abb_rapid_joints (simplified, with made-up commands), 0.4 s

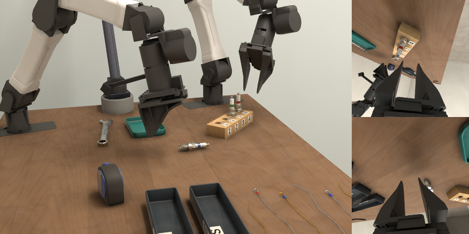R joints 42 36 69 63 91 -18, 397 -20 867, 17 13 -98, -86 51 -8, 38. L joints -22 -20 129 58 51 -59, 286 309 902, 40 -51 -76, 69 71 -11, 34. Camera 1345 -323 1234, -88 34 -32, 37 93 -3
T_ROB_R: MoveAbsJ [41.9,35.7,69.0,63.0,90.9,-17.9], v10, fine, tool0;
T_ROB_R: g_MoveTo 38.1;
T_ROB_L: MoveAbsJ [-22.1,-19.9,128.6,58.0,51.3,-59.3], v10, fine, tool0;
T_ROB_L: g_MoveTo 34.2;

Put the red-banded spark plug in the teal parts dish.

T_ROB_R: MoveAbsJ [48.6,45.2,56.2,63.8,90.9,-26.5], v300, fine, tool0;
T_ROB_L: MoveAbsJ [-34.6,-19.4,132.4,70.4,39.5,-90.3], v150, fine, tool0;
